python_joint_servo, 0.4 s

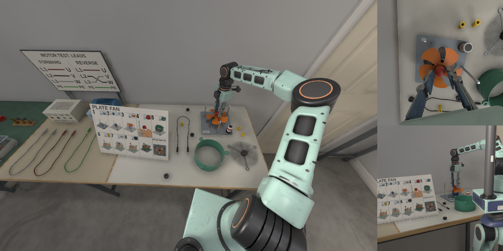R joints 21 69 68 78 -63 75 -80, 604 150 118, -1 0 -100, -78 -63 0, 37. Torso joints 442. Base. Camera -9 158 710, 59 19 -79, 30 -95 0
arm.servo_j([0.359, 1.196, 1.185, 1.355, -1.099, 1.306, -1.392])
arm.gripper.move(0.037)
torso.move(0.442)
base.move(0.000, 0.000, 0.000)

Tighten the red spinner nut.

arm.servo_j([0.359, 1.202, 1.191, 1.352, -1.106, 1.312, -1.497])
arm.gripper.move(0.021)
